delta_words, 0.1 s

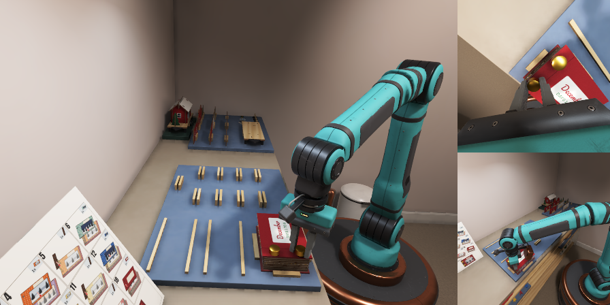R 189 452 528, 0 100 0, -84 0 54, 24. Base. Camera 532, 2 38 92, 100 -5 0

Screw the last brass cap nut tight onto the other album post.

R up 1 away 1 tipaway 0 open 15 B500500500
